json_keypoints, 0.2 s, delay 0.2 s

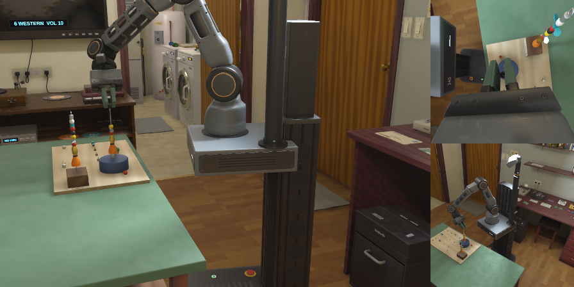R 427 24 236, -13 65 -75, 98 21 0, 12. Base. Camera 289 1415 516, -13 -95 -29, -99 14 0
{"arm": {"points": [442.7, -54.3, 325.2, 410.7, 20.6, 235.6, 442.5, 27.3, 235.7]}, "base": [0.0, 0.0, 0.000]}

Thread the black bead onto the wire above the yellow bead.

{"arm": {"points": [442.7, -54.1, 280.4, 412.0, 21.1, 190.8, 441.2, 27.2, 190.9]}}
